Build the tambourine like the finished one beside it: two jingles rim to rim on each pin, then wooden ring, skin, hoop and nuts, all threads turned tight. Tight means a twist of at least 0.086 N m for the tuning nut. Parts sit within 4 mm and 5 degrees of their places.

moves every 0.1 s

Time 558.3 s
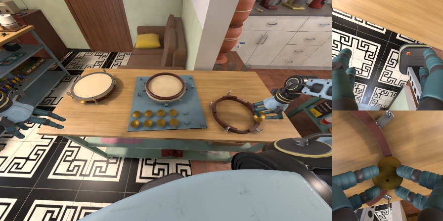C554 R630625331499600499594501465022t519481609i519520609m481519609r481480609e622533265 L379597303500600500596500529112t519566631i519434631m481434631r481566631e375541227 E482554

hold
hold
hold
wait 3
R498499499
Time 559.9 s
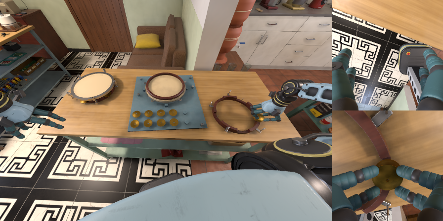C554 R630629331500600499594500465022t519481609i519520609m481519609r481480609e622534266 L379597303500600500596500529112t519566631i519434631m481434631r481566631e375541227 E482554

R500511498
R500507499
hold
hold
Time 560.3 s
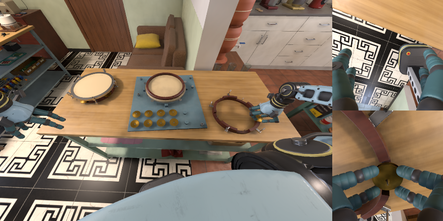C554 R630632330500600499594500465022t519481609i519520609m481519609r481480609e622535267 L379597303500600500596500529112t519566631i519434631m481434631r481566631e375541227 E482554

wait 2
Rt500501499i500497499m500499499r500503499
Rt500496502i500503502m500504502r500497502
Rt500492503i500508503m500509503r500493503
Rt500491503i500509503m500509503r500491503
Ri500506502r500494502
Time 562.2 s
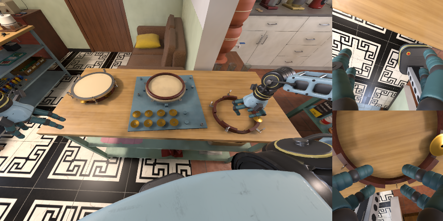C554 R600616329501600500597499475039t519473612i519528612m481528612r481472612e621530264 L379597303500600500596500529112t519566631i519434631m481434631r481566631e375541227 E482554

R409500494500492501500
R410500495500492501500
R411499496500492501500
R411499496500492501500
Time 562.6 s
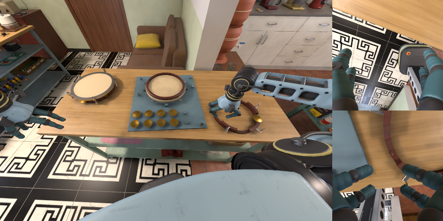C554 R567616328501600500599499485039t519473612i519528612m481528612r481472612e621544277 L379597303500600500596500529112t519566631i519434631m481434631r481566631e375541227 E482554

R411499495500492501500e465575558
R411499493501492501500
R411500492501492501500
R415507492501492501500
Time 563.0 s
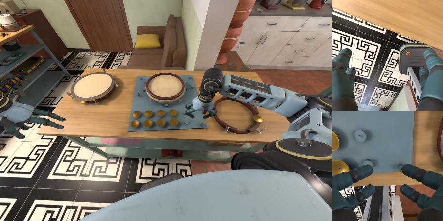C554 R538616327501600500600499494039t519473612i519528612m481528612r481472612e608567296 L379597303500600500596500529112t519566631i519434631m481434631r481566631e375541227 E482554

R422516493501492501500
R437523494501492501500
R453527495501494501500
R473521496
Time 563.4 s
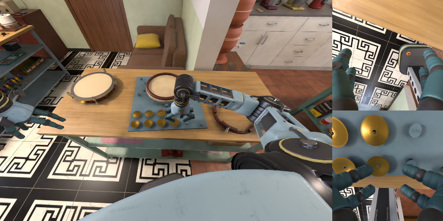C554 R516622326501600500600499502039t519473612i519528612m481528612r481472612e589580306 L379597303500600500596500529112t519566631i519434631m481434631r481566631e375541226 E482554

R487512497500498501500
hold
R500502499
hold
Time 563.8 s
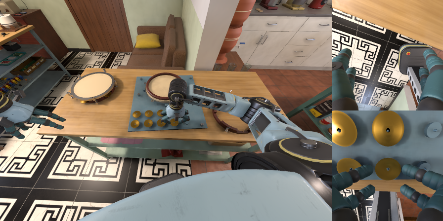C554 R513625325500600500600500503039t519473612i519528612m481528612r481472612e586582307 L379597303500600500596500529112t519566631i519434631m481434631r481566631e375541227 E482554

hold
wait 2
R502500499
R503500500
hold
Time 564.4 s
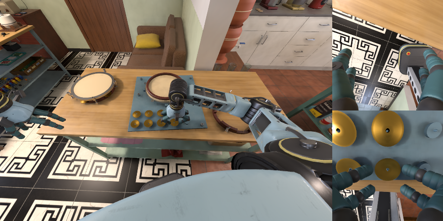C554 R513626325500600500600500503039t519473612i519528612m481528612r481472612e587582307 L379597303500600500596500529112t519566631i519434631m481434631r481566631e375541227 E482554

hold
R501499499
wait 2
R501506499
R501512500
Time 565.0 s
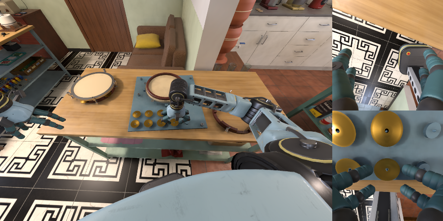C554 R513626325500600500600500503039t519473612i519528612m481528612r481472612e587582307 L379597303500600500596500529112t519566631i519434631m481434631r481566631e375541227 E482554

R501517500
R501517500
R501512499501499500500
R501507499
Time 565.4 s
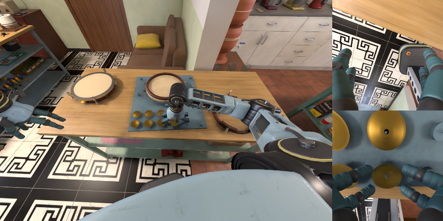C554 R513631325500600500600500504039t519473612i519528612m481528612r481472612e587583305 L379597303500600500596500529112t519566631i519434631m481434631r481566631e375541227 E482554

hold
hold
hold
Rt500504497i500497497m500497497r500503497
Rt500510497i500491497m500491497r500509497
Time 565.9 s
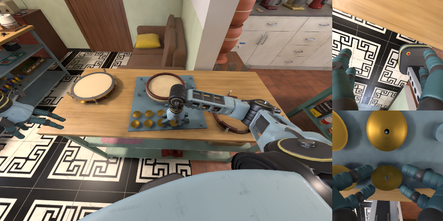C554 R513632326500600501600500504038t519473611i519527612m481527612r481473612e587583305 L379597303500600500596500529112t519566631i519434631m481434631r481566631e375541227 E482554

Rt500510498i500491497m500490497r500510497
Rt500511500i500491499m500490499r500510499
Rt500505500m500495499r500500499
Rt500506499i500494499m500495499
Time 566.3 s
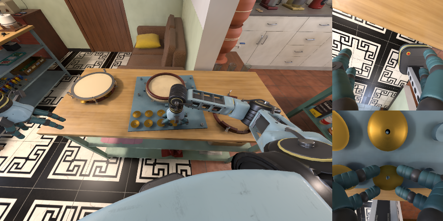C554 R513631326500600501600500504021t519483611i519520611m481519610r481481610e587583306 L379597303500600500596500529112t519566631i519434631m481434631r481566631e375541227 E482554

Ri500493498m500494499
hold
Ri500493498m500494499
Rt500504498i500495498m500495498
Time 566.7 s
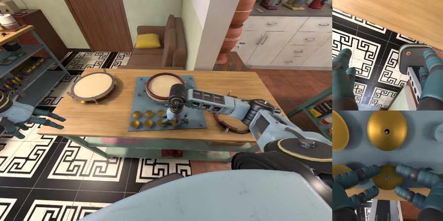C554 R513631326500600501600500504021t519482611i519519611m481519611r481479609e587583306 L379597303500600500596500529112t519566631i519434631m481434631r481566631e375541227 E482554

Rt500504497i500494496m500495497r500503499
Rt500506495i500492494m500493495r500506497
R501500499t500506496i500493495m500494496r500505498
R503491500499503500500
